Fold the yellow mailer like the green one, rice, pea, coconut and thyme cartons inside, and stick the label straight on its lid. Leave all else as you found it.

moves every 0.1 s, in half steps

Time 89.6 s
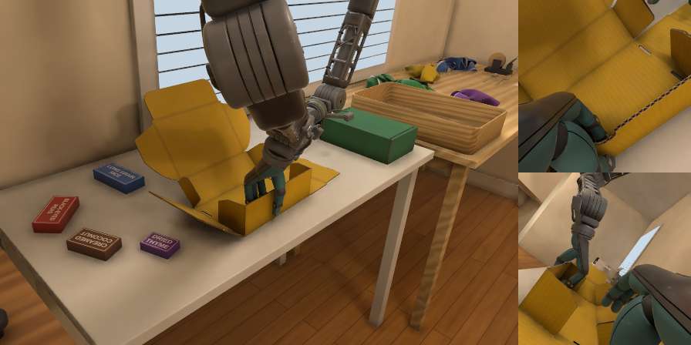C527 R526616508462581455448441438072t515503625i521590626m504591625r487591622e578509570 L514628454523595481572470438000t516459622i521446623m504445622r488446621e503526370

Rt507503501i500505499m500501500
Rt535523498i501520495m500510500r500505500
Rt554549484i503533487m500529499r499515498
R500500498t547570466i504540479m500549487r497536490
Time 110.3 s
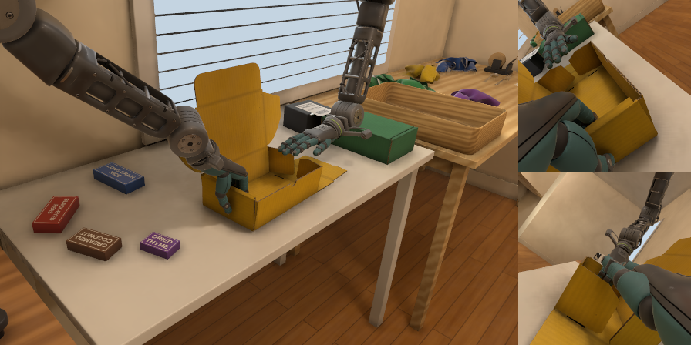C527 R539625501462582458443443441027t556604574i527642598m504650606r481641602e581516562 L490624450498600497433497426004t516456622i521437624m504437624r487437621e419515395

R592496508506534489500t499500500r501505495 L476500460500512500500t503475487i499518493
R594498510507534487500t499500500i499501499 L477498466498510500500m500507497
R594502512507534487500t497501500e553480481 L482496480495506495500i500519493m500507497
R590504511506534489500t499500500 L487492495492502490500t503474486
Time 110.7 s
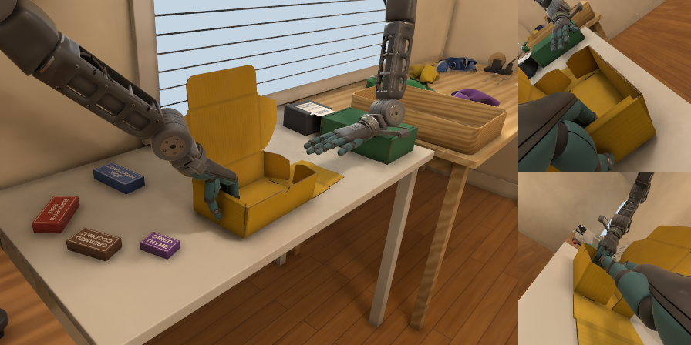C527 R559625503460588472425452455027t555604574i526643597m504650606r482644598e595511559 L486624444500600496428497431004t516456622i521437624m504438624r487438620e415510394

R592508510506534489500 L491490502490500488500
R592512508506534489500t501500500 L493490505488500487500
R591516507506534489500 L492490507488500487500
R588518509508532490500 L490488508488500487500
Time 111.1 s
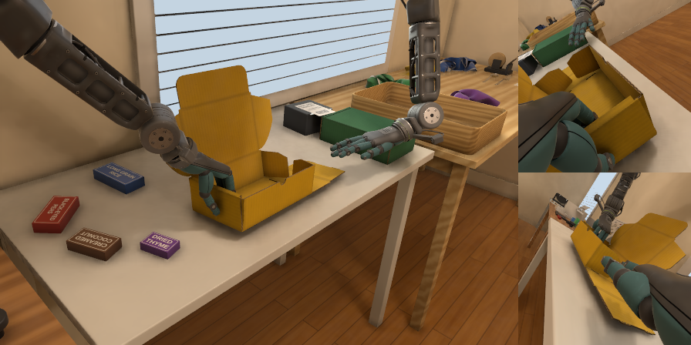C527 R578627506462592486412460473028t556604574i526644596m504650606r482644598e603511552 L485621445509599488428498431003t516456622i521438625m504438624r487438620e410506403

R584526510508530490500 L492488507488500487500
R570538507506526489500t501500500 L492490507488500489500t502475486m500508497
R536564504504516493500 L495490505488500489500
R508580500t499500500 L493490505490500490500
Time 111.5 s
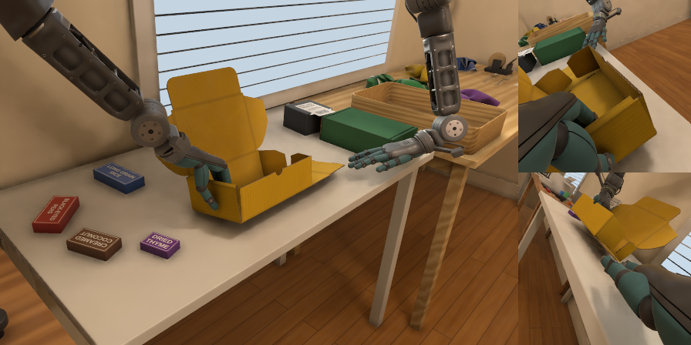C527 R590638507466594495407466486028t557603574i526644596m504650606r482644598e605517540 L484619446517596480427499431003t516456622i521438625m504438624r487438620e407502415

R492558498t497501500 L493494505
R494522499500500500500t496501500
Rt499500500
Lt501475487i499519492
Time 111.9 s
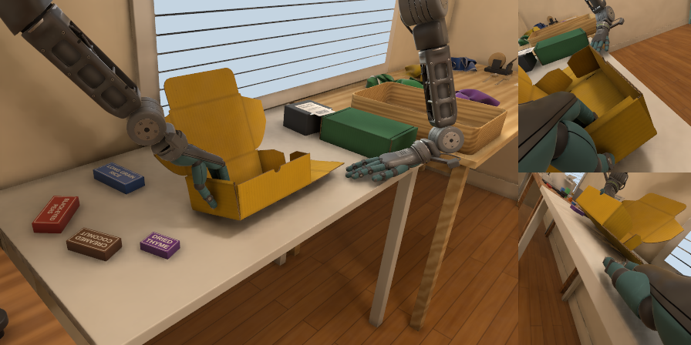C527 R589642507466594495407466486027t554604574i526644596m504650606r482644598e602524532 L483619446519596479427499431003t516456622i521438625m504438624r487438620e406500418

hold
hold
R478500495500502500500 L502500498500498500500
R457500489500504500500
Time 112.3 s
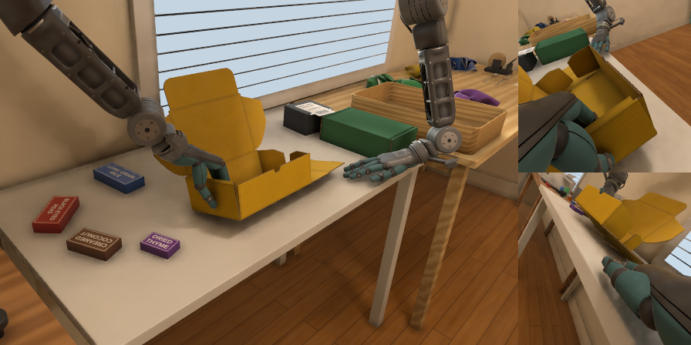C527 R586643506466594495407466487028t555604574i526644596m504650606r482644598e602523533 L484619446519596479428499431003t516456622i521438624m504438624r487438620e407501418

R445500488 L500500500
R451500491 L500502500502500502500
R470500498 L505508497507502508500
L510514492514502513500
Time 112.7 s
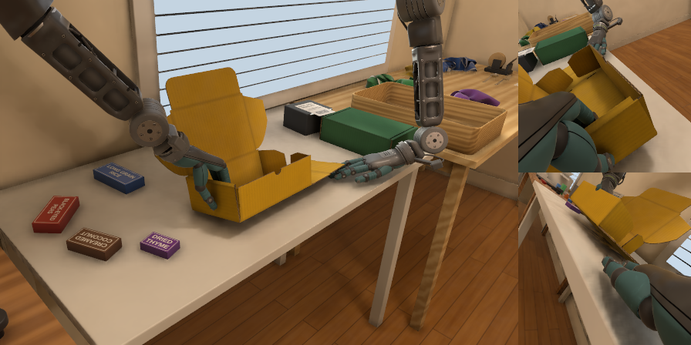C527 R578643505466594496407466487028t555604574i526644596m504650606r482644598e601522536 L484620446515597482428499431003t516456622i521438624m504438624r487438620e407502415

L515518489517500518500
Rm500499500 L513518486518500520500t501476487r501503500e536538401
Rm500503496 L511518488518500520500
Rm500504495 L508518490517500518500t500481491i499515494m500506497r500502500
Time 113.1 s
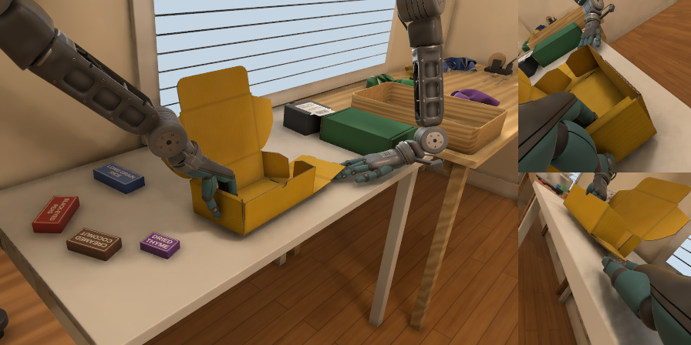C527 R578643505466594495407466488028t555604574i526644596m504650607r482644598e601522536 L486624444502600494428498430003t516456622i521438624m504438624r488439621e414509396

R500500500m500505494r501501499 L505512495512500513500t500493497i500505498m500502499r500500499
Rm500504495 Lt500501500i500499500m500499500r499498499
Lt500503500i500497500m500497500r500496500
Rm500503495 Lt500504500i500495500m500495500r500494500
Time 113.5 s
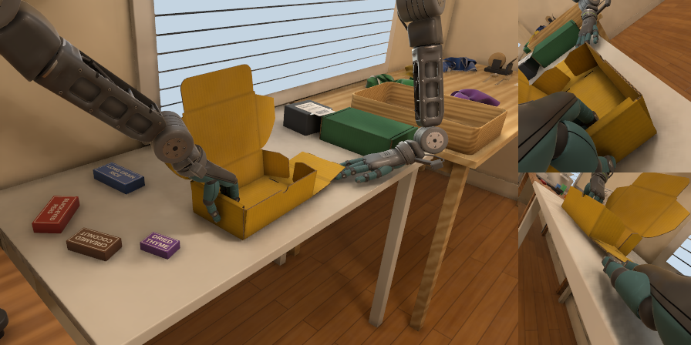C527 R578643505466594495407466488028t555604574i526644596m504651605r483645597e601522536 L486625444498600498428497430010t516460623i521435624m504435624r487436620e418511390

Rm500500499 Lt499513501i500493501m500493501r500496501
Rm500503495 Lt499515501i500493501m500493501
Rm500503496 Lt499514501i500494501m500494501
L500494498t500511501i500490500m500491501r500494501
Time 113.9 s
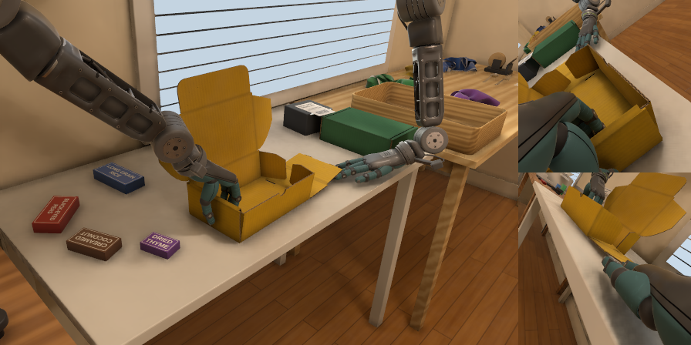C527 R578643505466594496407466488028t555604574i526643597m504650606r483645597e601522536 L486625444498600498428497430034t515476624i521426626m504427625r487432621e418511390

L500466498t500518500i500482499m500482500r500480500
L500434500t500522500i500479500m500479500r500469499
L500418500i500488500m500486500r501474498
L505420505500500498500i500497500r500491500
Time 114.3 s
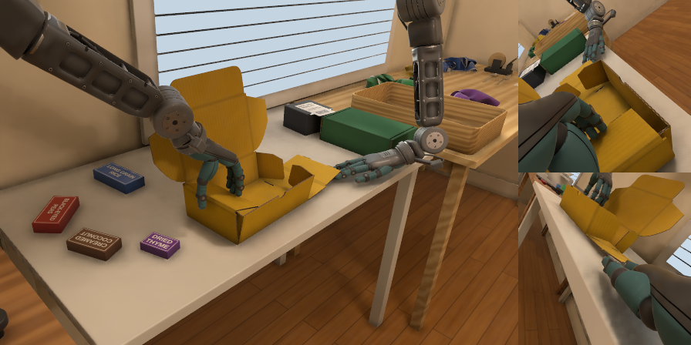C527 R578643505466594495407466488028t555604574i526643597m504650606r483645597e601522536 L486611444498600498428497430077t515498624i521406626m504406625r488401620e413505388

Ri501500500 L525444526508498493500r500502501
L545470549515494487500m500501500r500505501
L560488562520492482500
L563494567521490480500
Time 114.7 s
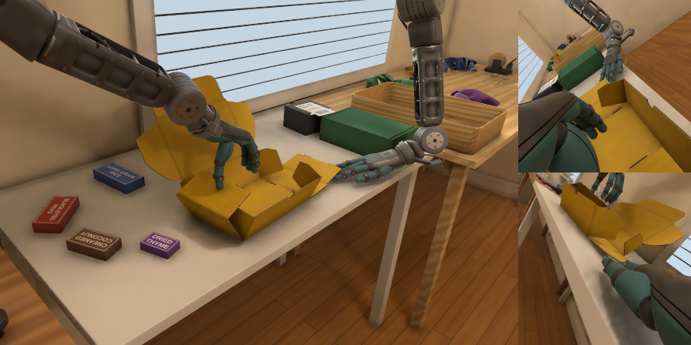C527 R578643505466594495407466488028t555604574i527643597m504650606r483645597e601522536 L496605454508599509432512428079t515500624i521407625m504407626r488405621e416507386

Rm500503497 L563498569523490480500
Rm500503496 L565500569523492480500
Rm500503496 L566510572520496484500t501498501
Rm500503496 L567520576515498489500
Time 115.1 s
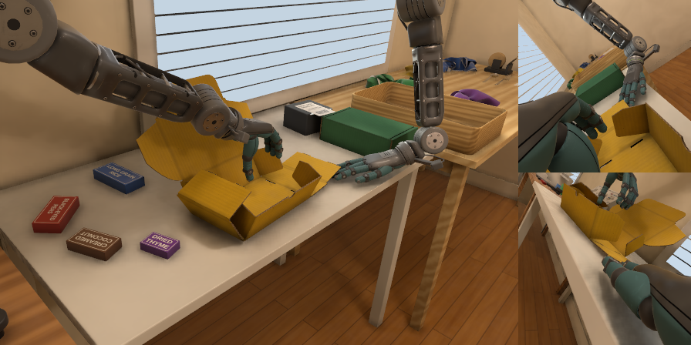C527 R578643505466594495407466488028t555604574i527643597m504651606r483645597e601522536 L510606470519595523438530428078t515500625i521407625m504407626r488406621e427519386

L569526578512500490500
L569528576512500490500
L564532573512500490500
L556538561510500492500
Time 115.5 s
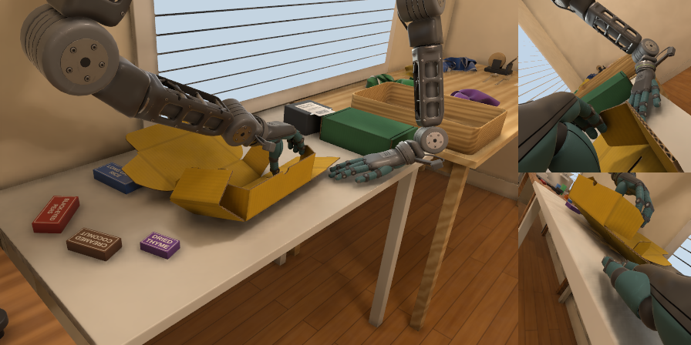C527 R578643505466594495407466488028t555604574i527643597m504651605r483645597e601522536 L524612486526591531441540430078t515499625i521407625m504407626r488406621e441532396

L534552540
L512562513502500498500
L486552487
L470530469
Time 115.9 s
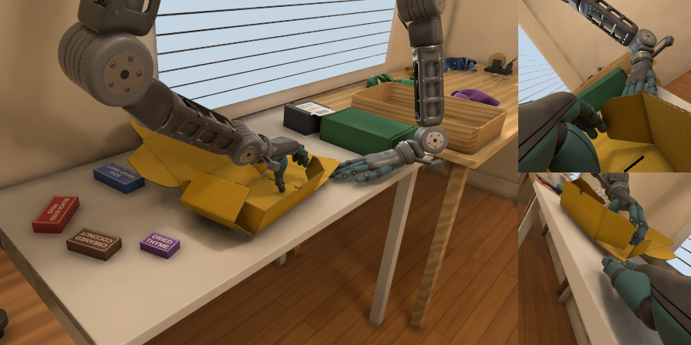C527 R578643505466594495407466488028t555604574i527643597m504651605r483645597e601522536 L526622488527590532441543431077t515499625i521407625m504407626r488406621e451537400

Rr499500500 L460516459t500502500
Rm500503496 L459512454t500497500i500503500m500502500
L467516462t500493500i500506500m500503499
L475522472t499506499i500499500m500499500
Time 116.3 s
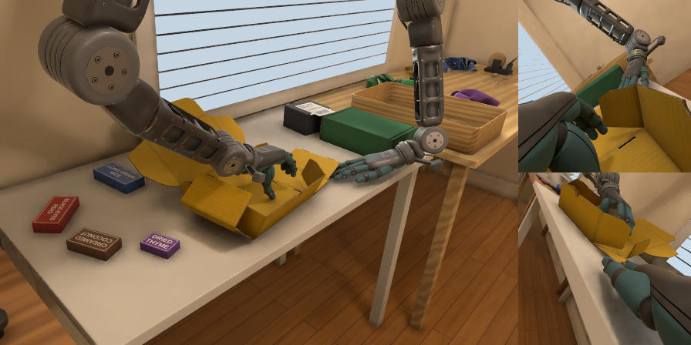C527 R578643505466594495407466488028t555604574i527643597m504651605r482645598e601522536 L519625480528590533441543431061t516486625i521411625m504409625r488406621e448534394

L486518487t499513499m500498500
L491514492t499520499
Lt499523498
Lt499526497
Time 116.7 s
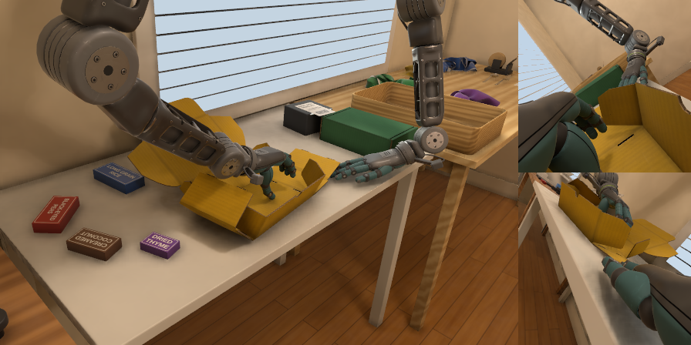C527 R578643505466594496407466487028t555604574i527643597m504651605r482645598e601522536 L519625480528590533441543431063t516485625i521407625m504407625r488406621e448534393

Lt499529497
Lt499531496
Rr500500499 Lt499531495
R497500495 Lt499532494
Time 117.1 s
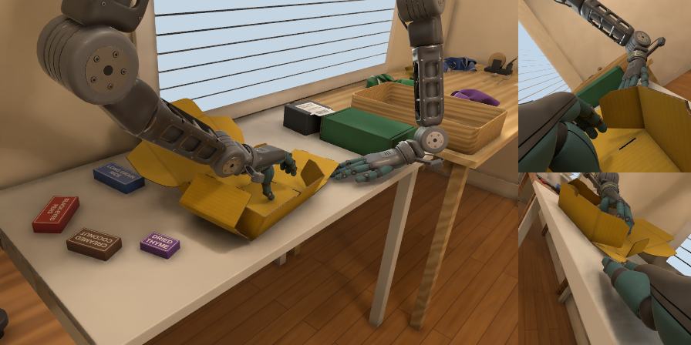C527 R578643505466594496407466487028t555604574i527643597m504651605r482644598e601522536 L519624480528590533442543431071t515492625i521407625m504407625r488406621e448534393

Lt499531493
Rr500500499 Lt499530493
Rr500500501 Lt499528493
Rr501500500 Lt500524494
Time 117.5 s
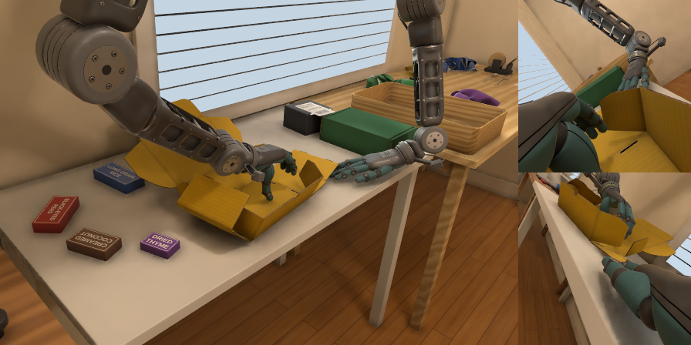C527 R578643505466594496407466488028t555604574i527643597m504651605r482644598e601522536 L519624480528590533442543431075t515497625i521407625m504407625r488406621e447534393

Rr500500501 Lt500521495
Rr500501499 Lt500518495
R512494501 Lt500515496
R540480507r500502498 Lt501515496
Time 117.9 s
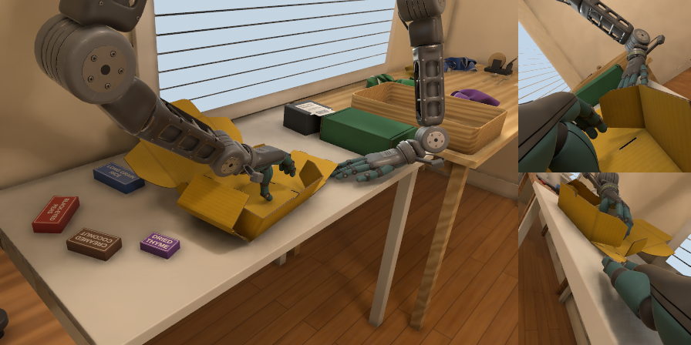C527 R580642505466594496407466488028t555604574i527643597m504651605r482644598e601522536 L518624480527591532441542431072t516493623i521407625m504407625r488406621e447534393

R546456504
R522424494
R482408488500496500500
R451412491500488502500r500499501e514428575
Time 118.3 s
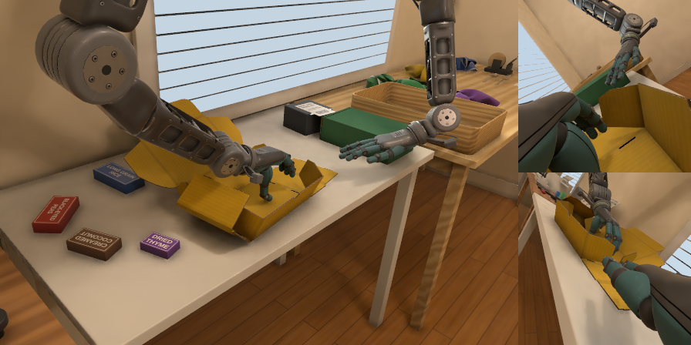C527 R582626505467594495407466486028t555604574i527643597m504651605r482646596e609510545 L518625480527591532441542431072t516494622i521407625m504407625r488406621e447534393

R429422497499480504500i499500500
R415430504497476503500
R413434506497474503500
R409434505497474503500
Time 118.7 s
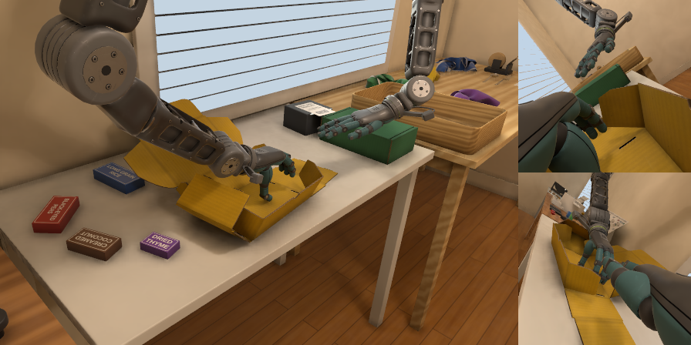C527 R565611506467594489411465470028t555604574i526643597m504651605r482645597e608497559 L518625480527591532441542431072t516494622i521407625m504407625r488406621e447534393

R409434505497474503500
R410434507499474504500
R427448505499478504500
R463472502 Lt500517498
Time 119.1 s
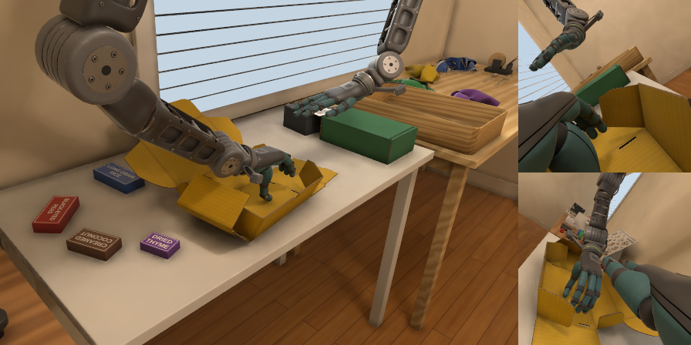C527 R548599507467593483418463456028t555604574i526643597m504651605r482645597e606487567 L518625480527591532441542431072t516494622i521407625m504407625r488406621e447534393

R490494498
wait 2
R500500498
hold
Rt509494503i500496504m500502497
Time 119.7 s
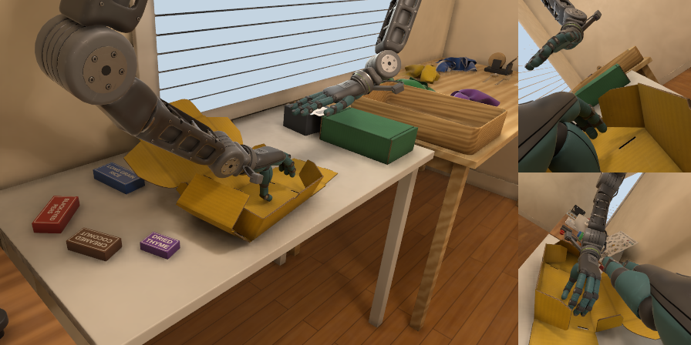C527 R548599507467593482418463456028t555604574i526643597m504651605r482645597e606487567 L518625480527591532441542431072t516494622i521407625m504407625r488406621e447534393

Rt522470519i498486514m500495505r501495505
Rt516441537i496478520m500475516r503487512
Rt484417545i495471521m500462518r504471520
Rt445414532i497479513m500468512r504476516
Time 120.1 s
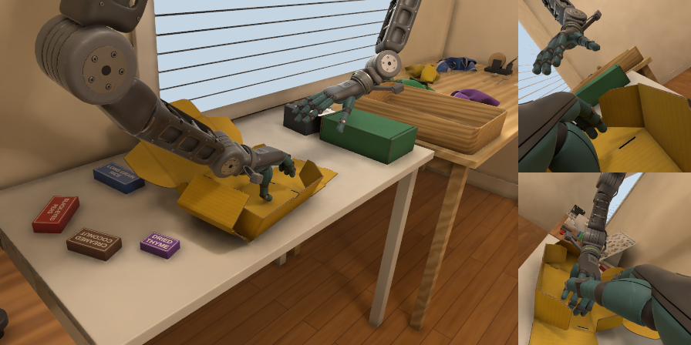C527 R548599507467593483418463456060t573548610i523621617m504626622r485630611e606487567 L518625480527591532441542431072t516494622i521407625m504407625r488406621e447534393

Rt445440513i499485507r502484509
Rt468469499m500492500r501488505
Rt487489497i500497501
Rt494496499 Lt500516498
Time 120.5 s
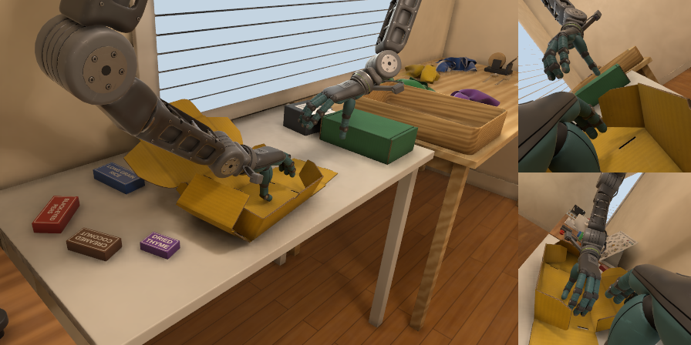C527 R548599507467593483418463456096t520489623i521606624m504607625r487609621e606487567 L518625480527591532441542431072t516494622i521407625m504407625r488406621e447534393

L495504493
L495466493
L497432493500498500500t499514498
L505418497500494498500t499499502
